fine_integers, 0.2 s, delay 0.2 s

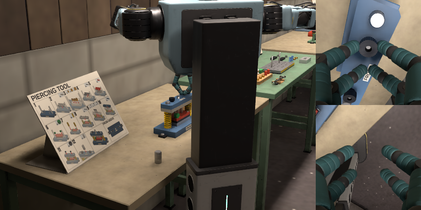R 363 -241 298, 0 0 -100, -1 -100 0, 34, tips 19 -25 131, 19 25 131, -19 25 131, -19 -25 131. L 424 -45 159, 0 1 -100, -49 -87 0, 20, tips 18 18 131, 19 -18 131, -19 -9 128, -19 8 128. Base. Camera -1292 521 665, 92 -24 -30, -25 -97 -1
36263,-24118,29842,31404,-106,-21,3396,1860,-2543,13100,1857,2472,13107,-1857,2479,13099,-1857,-2458,13069,42399,-4476,15853,-30349,7912,69,1964,1848,1768,13109,1857,-1816,13070,-1857,-868,12844,-1857,761,12814,0,0,0

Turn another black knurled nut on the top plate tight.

36302,-24127,29827,31385,-108,-32,3418,1848,-2552,13102,1857,2444,13099,-1857,2488,13094,-1857,-2483,13072,43994,-3576,15794,-22146,22223,172,526,1843,1313,13003,1857,-1414,12971,-1857,-1365,12967,-1857,1249,12938,3,0,-2
